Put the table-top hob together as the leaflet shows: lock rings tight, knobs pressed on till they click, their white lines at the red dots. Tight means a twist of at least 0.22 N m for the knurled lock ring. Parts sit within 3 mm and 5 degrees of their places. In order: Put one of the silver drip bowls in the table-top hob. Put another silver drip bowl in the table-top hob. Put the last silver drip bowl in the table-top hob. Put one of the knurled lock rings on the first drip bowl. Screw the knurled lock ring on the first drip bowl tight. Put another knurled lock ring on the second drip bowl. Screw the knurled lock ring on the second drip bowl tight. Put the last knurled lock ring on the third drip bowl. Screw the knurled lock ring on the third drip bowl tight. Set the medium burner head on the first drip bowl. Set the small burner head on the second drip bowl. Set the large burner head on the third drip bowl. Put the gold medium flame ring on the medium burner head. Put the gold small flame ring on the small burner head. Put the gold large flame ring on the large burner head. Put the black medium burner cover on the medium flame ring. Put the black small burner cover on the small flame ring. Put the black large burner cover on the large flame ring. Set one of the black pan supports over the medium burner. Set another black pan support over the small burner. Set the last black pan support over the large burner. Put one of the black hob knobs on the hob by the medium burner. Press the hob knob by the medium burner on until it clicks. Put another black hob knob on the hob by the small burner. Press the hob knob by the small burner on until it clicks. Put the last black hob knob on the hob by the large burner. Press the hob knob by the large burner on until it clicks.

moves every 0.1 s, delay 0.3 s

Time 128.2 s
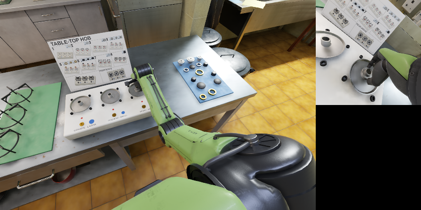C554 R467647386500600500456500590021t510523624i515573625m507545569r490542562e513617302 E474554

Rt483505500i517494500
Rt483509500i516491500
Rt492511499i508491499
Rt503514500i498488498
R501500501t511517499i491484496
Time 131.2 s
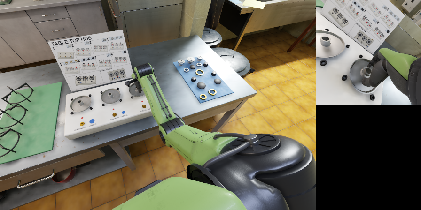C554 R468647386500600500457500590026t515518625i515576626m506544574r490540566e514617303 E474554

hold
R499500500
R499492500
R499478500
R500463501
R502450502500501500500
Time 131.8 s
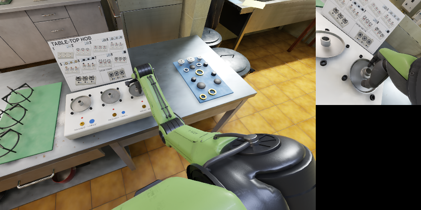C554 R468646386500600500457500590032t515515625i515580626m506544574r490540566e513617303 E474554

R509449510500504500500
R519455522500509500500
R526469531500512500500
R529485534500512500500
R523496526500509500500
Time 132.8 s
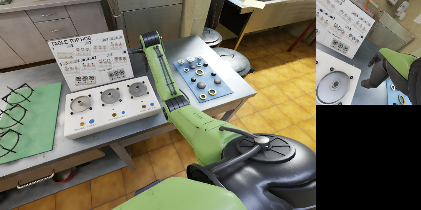C554 R480619401500600500476500597032t515515625i515580626m506544574r490540566e516603319 E474554

hold
R500500500
R500500500
hold
hold
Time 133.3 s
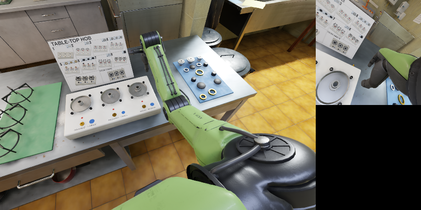C554 R481619402500600500476500597032t515515625i515580626m506544574r490540566e516603319 E474554

B500500497
B499500490
B497500479
R501500500 B496500468
R502499499 B495500458
R502499500 B494500449
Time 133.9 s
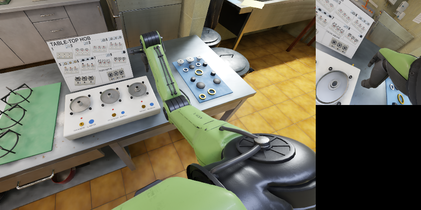C554 R481620402500600500476500597032t515515625i515580626m506544574r490540566e518603319 E474554

R501500500 B492500442
B491500434
B491501428
R501499499 B491501423
B490501421
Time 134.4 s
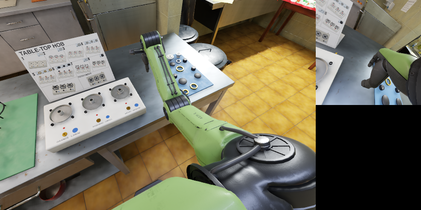C554 R481620402500600500476500597032t515515625i515580626m506544574r490540566e517603319 E474554

B490501419
B490501419
B490501420
B490501423
B491501427
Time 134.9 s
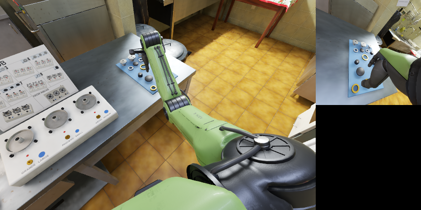C554 R481619402500600500476500597032t515515625i515580626m506544574r490540566e520603318 E474554

B491501434
B492501440
B493500448
R499500500 B495500456
B496500466
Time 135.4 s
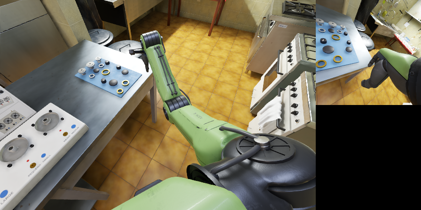C554 R481619402500600500476500597032t515515625i515580626m506544574r490540566e519603319 E474554

B497500477
R499500500 B499500488
B502500499
B510500513
R499501501 B522501528
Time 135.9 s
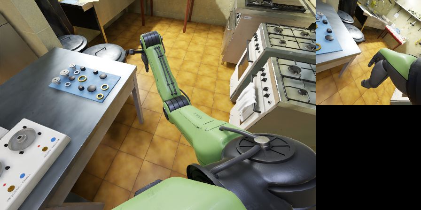C554 R481619402500600500476500597032t515515625i515580626m506544574r490540566e517603319 E474554

R497502503 B533501542
R495503504 B543502552
B550503562
B555504569
B558504572
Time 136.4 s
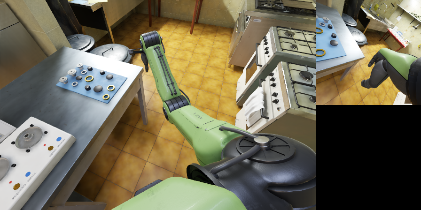C554 R480619402500600500476500597032t515515625i515580626m506544574r490540566e512603322 E474554

R498500499 B559504573
B558504572
B555504568
R500499499 B548503560
B540502549
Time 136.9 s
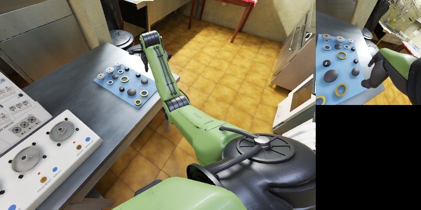C554 R480619401500600500476500597032t515515625i515580626m506544574r490540566e512603322 E474554

B530502537
R502498497 B519501524
R502498498 B508501509
R503498497
hold
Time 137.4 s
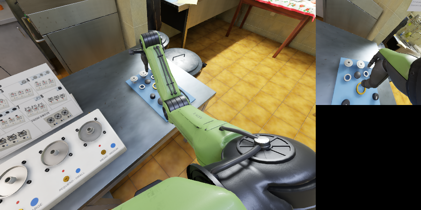C554 R481620401500600500476500597032t515515625i515580626m506544574r490540566e516603319 E474554

hold
hold
hold
hold
hold
